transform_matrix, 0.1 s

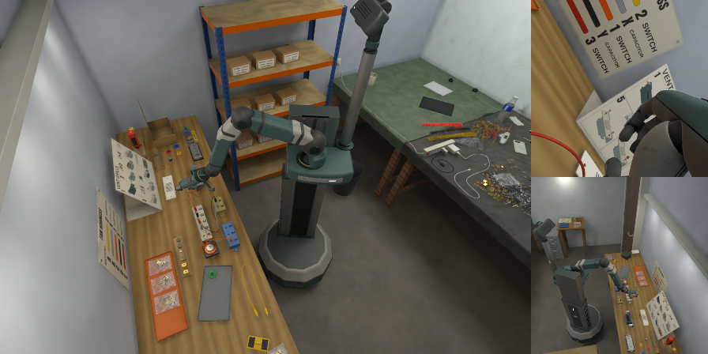R 119 -655 142, -23 -40 -89, 44 -86 27, 14, tips 18 27 106, 17 68 108, 6 43 74. Base. Camera 1029 -130 1311, -66 -6 -75, -9 100 0
matrix: 0.867 0.439 -0.234 0.119 0.328 -0.858 -0.396 -0.655 -0.375 0.267 -0.888 0.142; gripper: 0.014; thumb: 0.018 0.027 0.106; index: 0.017 0.068 0.108; middle: 0.006 0.043 0.074
base: 0.000 0.000 0.000

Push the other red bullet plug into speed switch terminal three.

matrix: 0.935 0.308 -0.173 0.103 0.234 -0.906 -0.352 -0.667 -0.265 0.289 -0.920 0.142; gripper: 0.013
